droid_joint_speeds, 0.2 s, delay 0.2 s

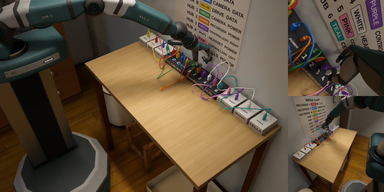R joints -66 77 46 15 -33, 382 717 100, 36 1 -93, -3 100 0, 12, tips 17 28 106, 17 66 108, 6 43 74. Torso joints 699. Base. Camera 1111 -62 897, -62 38 -68, 56 83 -5

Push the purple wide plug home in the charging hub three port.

[-0.02, 0.17, -0.17, 0.00, -0.05, 0.87, 0.000, 0.000, 0.000, 0.000, 0.000, 0.000, 0.000, 0.000, 0.000, 0.000, 0.000, 0.000, 0.00]
